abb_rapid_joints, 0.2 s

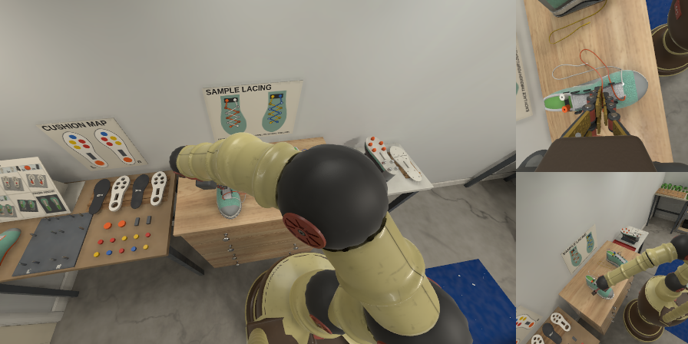R joints -42 -11 50 89 -27 53 159, 466 258 1068, 26 -26 -93, -94 14 -30, 2. Torso joints 252. Camera 44 190 1733, 57 -10 -82, -16 -99 1
MoveAbsJ [-41.6,-10.7,50.1,88.6,-26.8,53.4,158.5], vmax, fine, tool0;
g_MoveTo 1.6;
Set_torso [252.1];

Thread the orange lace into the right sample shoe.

MoveAbsJ [-41.6,-10.6,50.1,88.5,-26.8,53.5,158.5], vmax, fine, tool0;
g_MoveTo 11.7;
